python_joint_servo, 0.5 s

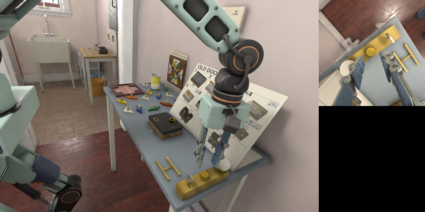R joints 22 47 -1 78 0 55 -99, 577 -233 102, 0 -1 -100, -97 24 0, 37. Torso joints 348. Base. Camera 308 -491 429, 34 82 -46, 94 -34 9
arm.servo_j([0.392, 0.825, -0.011, 1.354, 0.001, 0.962, -1.729])
arm.gripper.move(0.037)
torso.move(0.348)
base.move(0.000, 0.000, 0.000)

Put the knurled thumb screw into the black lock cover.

arm.servo_j([0.407, 0.890, -0.003, 1.354, 0.002, 0.892, -1.739])
